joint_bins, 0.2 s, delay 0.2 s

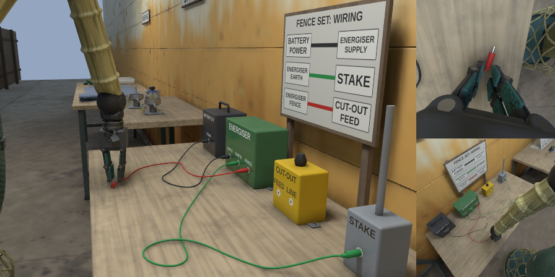R joints 150 -10 28 130 -17 -20 157, 496 17 851, 0 0 -100, -93 36 0, 19. Torso joints 553. Base. Camera 337 -1139 1235, 37 90 -23, 93 -38 0

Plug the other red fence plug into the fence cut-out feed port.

127 128 128 128 127 128 129 43 128 128 128 128
